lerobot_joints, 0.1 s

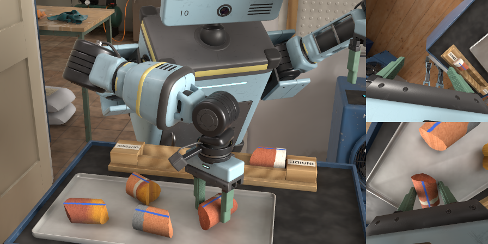R joints 148 24 -120 77 -60 81 105, 594 -178 33, 0 0 -100, -88 -47 1, 56. L joints 161 34 -101 76 -59 111 -136, 512 234 247, -1 0 -100, 0 -100 0, 110. Torso joints 370. Base. Camera 1418 -517 614, -87 29 -40, 32 95 0
{"right_j1.pos": 148.2, "right_j2.pos": 24.5, "right_j3.pos": -120.2, "right_j4.pos": 76.7, "right_j5.pos": -60.5, "right_j6.pos": 80.8, "right_j7.pos": 104.9, "right_grip.pos": 51, "left_j1.pos": 161.5, "left_j2.pos": 33.6, "left_j3.pos": -100.9, "left_j4.pos": 75.5, "left_j5.pos": -58.8, "left_j6.pos": 111.0, "left_j7.pos": -135.6, "left_grip.pos": 100, "t1.pos": 370.2, "forward.pos": 0.0, "left.pos": 0.0, "turn_left.pos": 0.0}

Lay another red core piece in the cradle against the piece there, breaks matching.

{"right_j1.pos": 148.2, "right_j2.pos": 24.5, "right_j3.pos": -120.2, "right_j4.pos": 76.7, "right_j5.pos": -60.5, "right_j6.pos": 80.9, "right_j7.pos": 104.9, "right_grip.pos": 36, "left_j1.pos": 161.5, "left_j2.pos": 33.6, "left_j3.pos": -100.9, "left_j4.pos": 75.5, "left_j5.pos": -58.8, "left_j6.pos": 111.0, "left_j7.pos": -135.6, "left_grip.pos": 100, "t1.pos": 370.2, "forward.pos": 0.0, "left.pos": 0.0, "turn_left.pos": 0.0}
